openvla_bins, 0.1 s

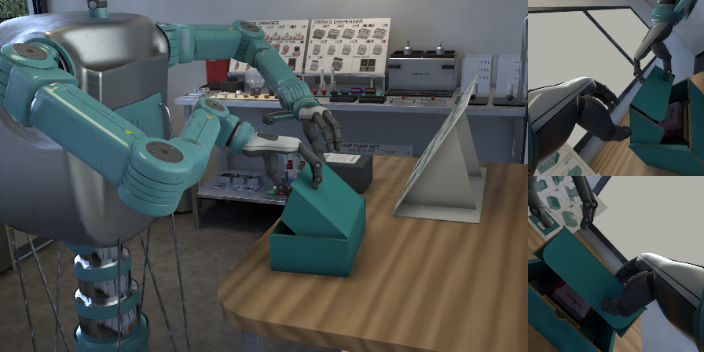R 71 21 1190, 43 87 23, 90 -37 -25, 40, tips 15 21 124, 21 76 125, 5 75 125. L 136 -51 1324, 26 91 -31, -24 37 90, 49, tips 15 -17 124, 21 -81 125, 4 -82 125. Base. Camera 539, -5 -95 -31

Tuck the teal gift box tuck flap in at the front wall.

126 133 130 127 130 115 64 128 128 128 128 126 128 128 126 128 127 119 141 126 125 125 105 128 126 127 128 133 127 128 133 127 128 128 128
